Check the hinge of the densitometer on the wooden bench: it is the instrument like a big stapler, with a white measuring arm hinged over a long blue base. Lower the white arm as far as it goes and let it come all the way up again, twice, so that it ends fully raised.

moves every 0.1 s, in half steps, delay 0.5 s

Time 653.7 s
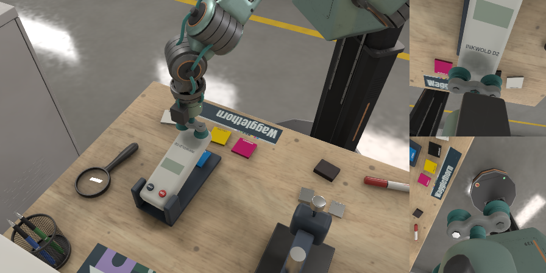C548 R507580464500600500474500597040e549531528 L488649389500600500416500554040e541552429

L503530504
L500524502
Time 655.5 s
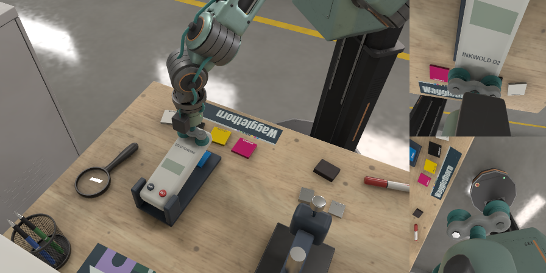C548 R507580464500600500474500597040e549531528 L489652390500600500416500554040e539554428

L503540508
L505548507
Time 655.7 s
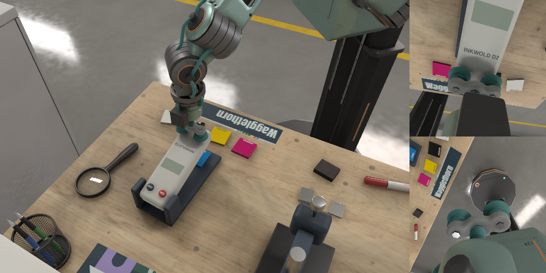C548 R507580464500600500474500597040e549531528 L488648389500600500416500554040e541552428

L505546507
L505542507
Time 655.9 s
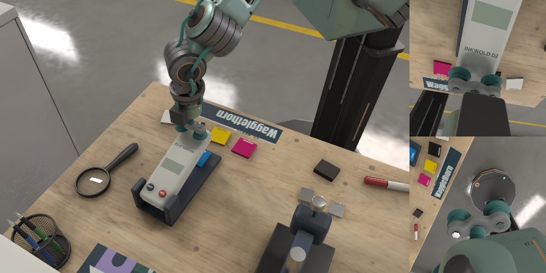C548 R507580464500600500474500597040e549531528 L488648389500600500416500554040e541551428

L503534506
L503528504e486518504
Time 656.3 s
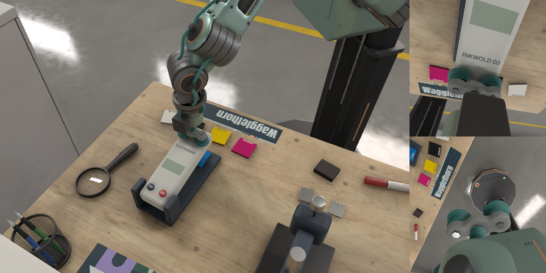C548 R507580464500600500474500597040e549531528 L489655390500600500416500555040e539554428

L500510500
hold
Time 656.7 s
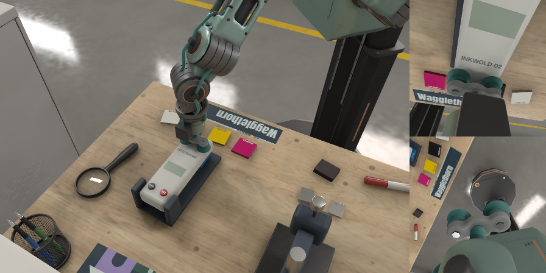C548 R507580465500600500474500597040e549531528 L490663391500600500416500554040e536559428

L500490500
L498472498
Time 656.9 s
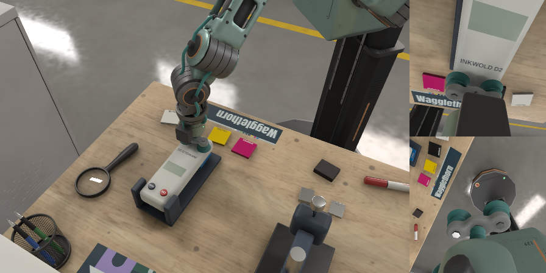C548 R507580465500600500474500597040e549531528 L490663391500600500416500554040e536559428

L497456494
L494444491
L494438491
L495430493
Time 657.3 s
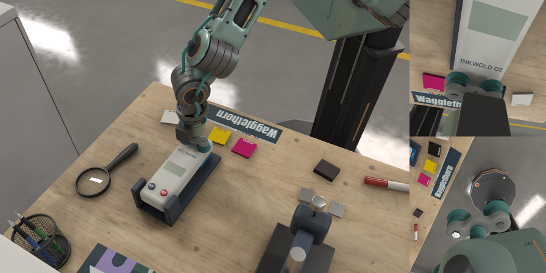C548 R507580464500600500474500597040e549531528 L490662391500600500416500554040e536559429

L502418500
L511406506
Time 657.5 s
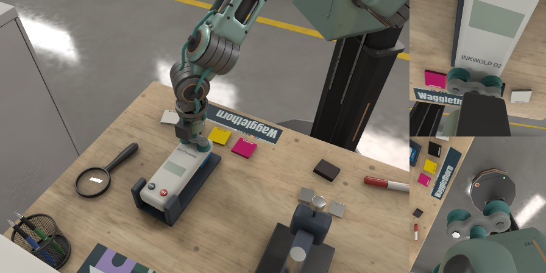C548 R507580464500600500474500597040e549531528 L489660391500600500416500554040e537558429

L524404512
L533410517
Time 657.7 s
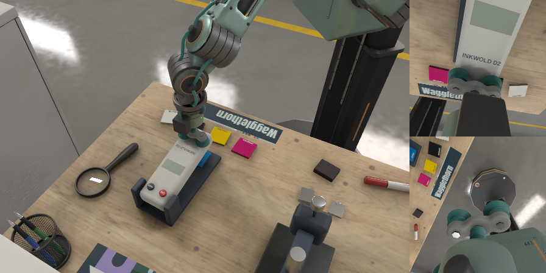C548 R507580464500600500474500597040e549531528 L489652390500600500416500554040e540553428

L533432517
L528454514
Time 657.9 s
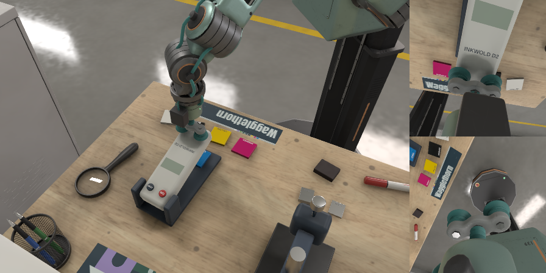C548 R507580464500600500474500597040e549531528 L489643389500600500416500554040e543549429

L517478507
L507492503
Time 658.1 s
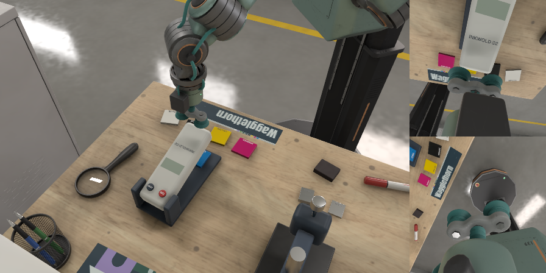C548 R507580464500600500474500597040e549531528 L491633390499600500416500554040e548543431

L500500500
hold
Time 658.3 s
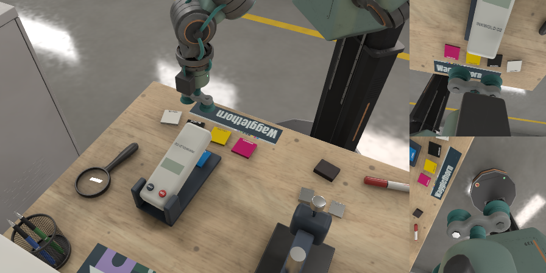C548 R507580464500600500474500597040e549531528 L494627392499600499416500554040e551540433

hold
hold
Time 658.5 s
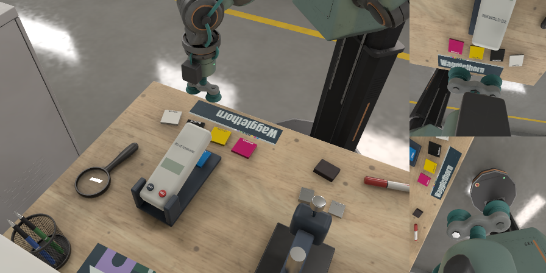C548 R507580465500600500474500597040e549531528 L497622393499600500416500554040e555536435

hold
hold
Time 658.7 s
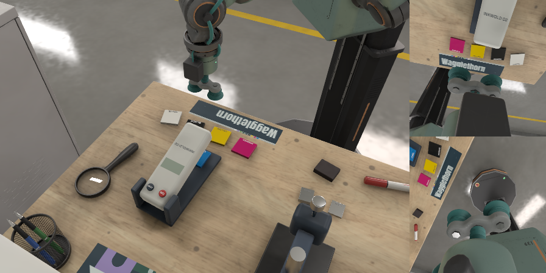C548 R507580464500600500474500597040e549531528 L497622393500600500416500554040e555536435

hold
hold
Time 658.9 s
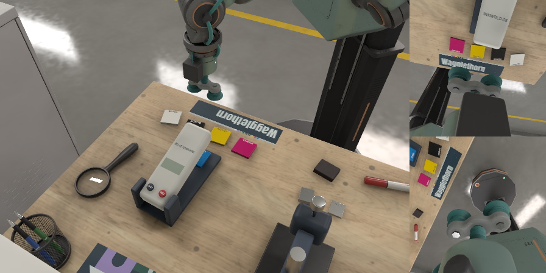C548 R507580464500600500474500597040e549531528 L497622393500600500416500554040e555536435

hold
hold
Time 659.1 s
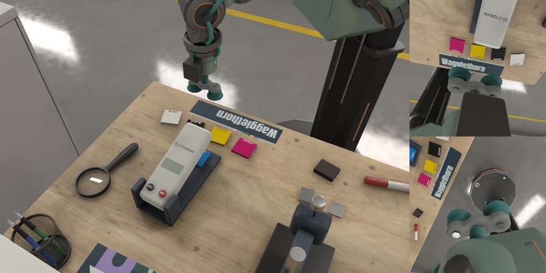C548 R507580464500600500474500597040e549531528 L497622393500600500416500554040e555536435

hold
hold
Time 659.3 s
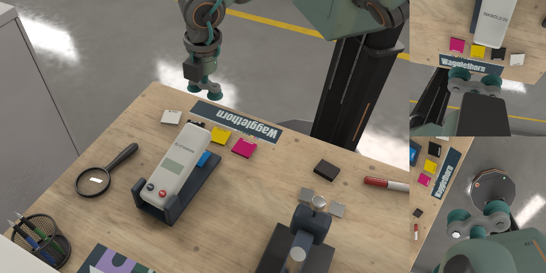C548 R507580464500600500474500597040e549531528 L497622393500600500416500554040e555536435

hold
hold
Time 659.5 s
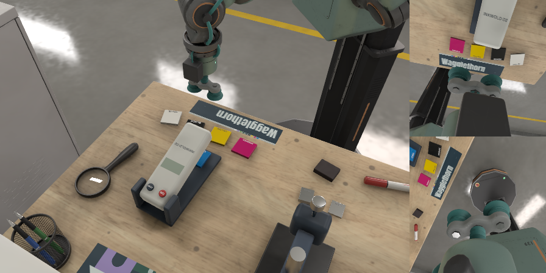C548 R507580464500600500474500597040e549531528 L497622393500600500416500554040e555536435

done
